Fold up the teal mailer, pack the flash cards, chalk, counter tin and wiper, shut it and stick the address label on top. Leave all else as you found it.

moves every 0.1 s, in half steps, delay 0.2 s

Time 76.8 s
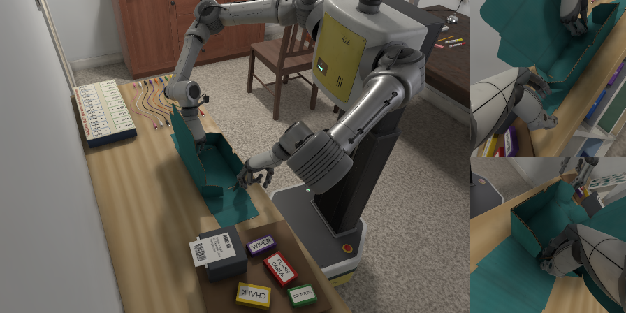C544 R470723491477597506548517414000t517540634i525553634m505553634r489547560e485628580 L525712440495599488599506512051t513483634i526416635m507415635r489457571e551621372

Rt513531486m502493496 L467494539506478506500
Rt513531486i499492497m502493497 L474496543506478506500
Rt513530486m502491496 L481498547505482503500e470530542
Rt513530486i498492497m500489494 L487502548505486503500e471528543
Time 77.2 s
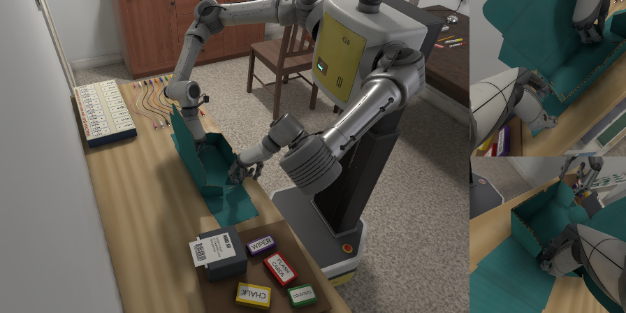C544 R470723491477597506548517414000t517540634i525554634m505554634r489547560e485628580 L517711447494600492595508529051t513483634i526416635m507415635r489457571e546628378

Rt513530486i498493497m499488493 L495502535503492502500i500499500
Rt513530486m498486492
Rt513530486
Rt513530486m497485491
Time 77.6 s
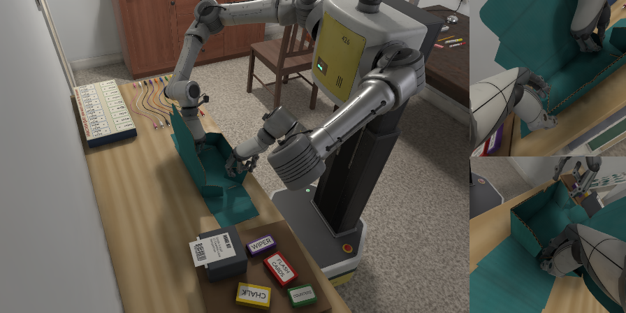C544 R470723491477597505548516414000t517540634i525554634m508553634r489547560e485628580 L515712454494600494593508536052t513483634i526415635m507415635r489457571e542632384

Rt513531486m498487492
Rt513531486m499488493 L502500501499500502500t500499500i500501500m500501500
Rt513530486 L501500505498498503500t501496500i500504500m500505500
Rt513530486 L501502510499498506500t501495500i500505500
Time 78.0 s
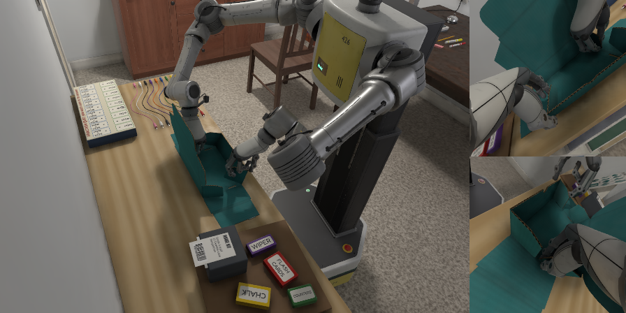C544 R470723491477597505548516414000t517540634i525553634m506553634r489547560e485628580 L515712454493600494593509536051t513483634i526415635m507415635r489457571e542632384

Rt513530486m500489494 L500504512499496506500i500499500m500505500
Rt513530486m500490494 L500506512498496508500t501496500i500498500m500505500
Rt513530486 L500504512498496508500m500505500
Rt513530486m502492496 L500504512498498508500t500497500m500505500
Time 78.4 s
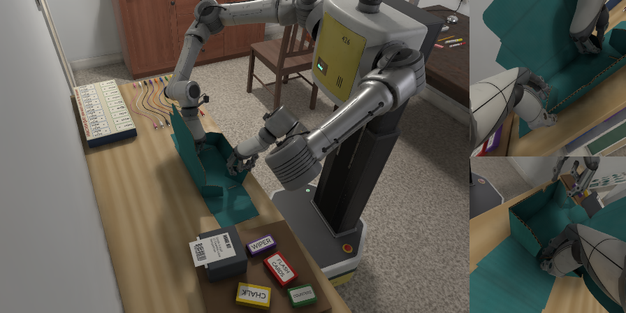C544 R470723491477597505548516414000t517540634i525553634m504553634r489547560e485628580 L515712456489599492592513538043t514478634i525416635m507422635r489457571e541636388

Rt513530486m504495498 L502504513498498508500t500497500m500505500
Rt513530486m503493497 L502504513498496508500t500497500m500505500
Rt513530486m499487493 L500504512499496509500t500497500m500505500
Rt513530486m499486492 L500506512499496509500t500497500m500505500e493514519
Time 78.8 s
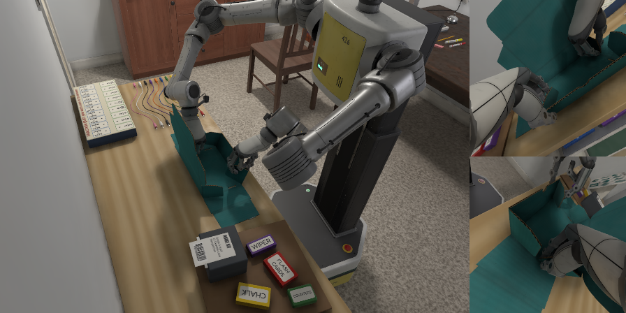C544 R470723491477597505548516414000t517540634i525554634m506554634r489547560e485628580 L515713458484598490590518539037t514475634i525416635m507428635r489457571e540639390

Rt513530486m498486491 L502506513498496508500t500497500m500505500
Rt513530486m498487492 L502504513498498508500t500497500m500499500
Rt513530486m500489494 L502502508t500497500m500498500
Rt513530486m499488493 Lt500497500
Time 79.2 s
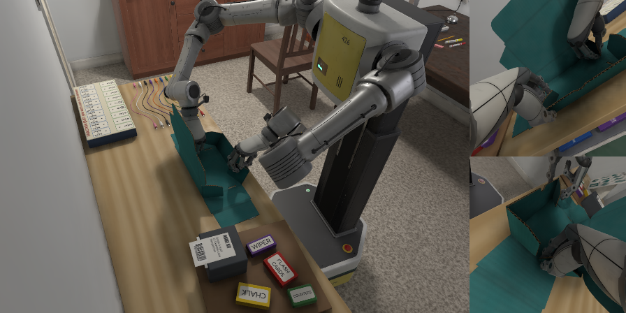C544 R470723491477597505548516414000t517540634i525554634m506553634r489547560e485628580 L514714461478597489587525542030t515471634i525416635m507433635r489457571e538644396

Rt513530486m498487492 L500500500t500497500
Rt513530486m499488493 Lt500497500
Rt513530486m498486491 Lt500499500i500501500m500502500
Rt513530486m497485491 Lt500492498i500505500m500505498r500500498
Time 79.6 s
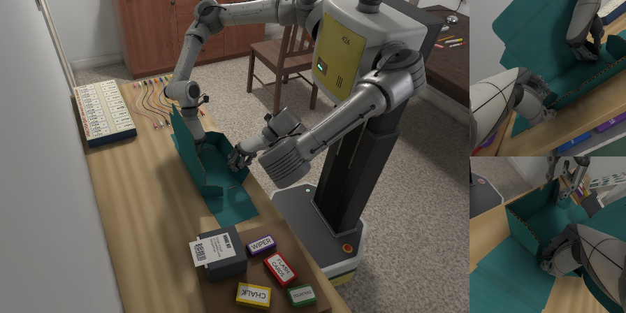C544 R470723491477597505548516414000t517540634i525554634m508553634r489547560e485628580 L514715462477597488587526542029t515468634i525416635m507431635r489457571e538644396

Rt513530486m497486491 Lt501488496i500507499m500507497r500500497
Rt513530486m499487492 L501500498t501489496r500500497
Rt513530486 Lt500491497i500504499m500506498r500500497
Rt513530486 Lt499495499r500500497
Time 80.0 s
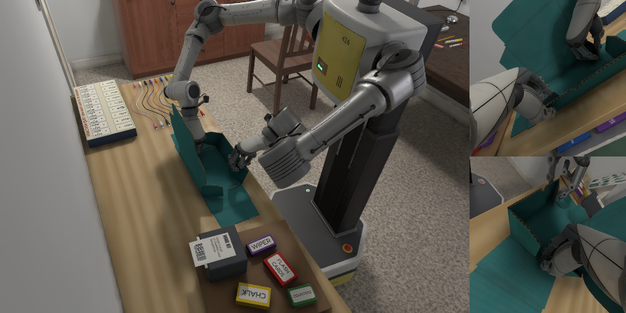C544 R470723491477597505548516414000t517540634i525554634m507553634r489547560e485628580 L514715461477597488587526542019t517463633i525422635m507434634r489457569e538644396

Rt513530486m500489494 Lt499496499r500500497
Rt513530486m501490494 Lt499495499i500501500r500500497
Rt513530486m501490495 Lt499495499i500502500m499503500r500499497
Rt513530486m500488493 L498498499501498498500t499495499r500499497
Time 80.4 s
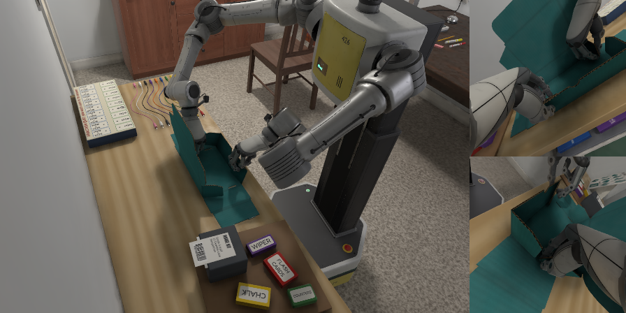C544 R470723491477597505548516414000t517540634i525554634m506553634r489547560e485628580 L514715461477597488587526542013t517460632i525424634m507437633r489457565e538644396

Rt513530486m496484490 L495496497504498489500t498495499m500504499r500499497
Rt513530486m499488493 L491496495509500482500t498494498i500502500m500504498r500499498
Rt513530486m502492496 L491496495510502480500t498494498
Rt513530486m498487492 L490496494510500480500t498491497i499502500m500505498r500498499e503468476
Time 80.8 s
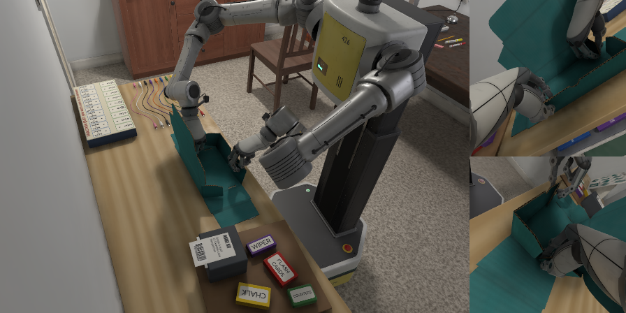C544 R470723491477597505548516414000t517540634i525554634m505553634r489547560e485628580 L514715461483598490588520543011t517459632i525426634m507438634r489455561e539643395

Rt513530486m497485490 L490496494510500480500t499488496i499503500m500506498e503468476
Rt513530486m498486491 L489496496510500480500t499486495i499504499m499508497e505472477
Rt513530486 L490498494511500481500t499484494i500505499m499509496e506474478
Rt513530486m499488493 L491498495509500485500t499482492i500505498m499511494
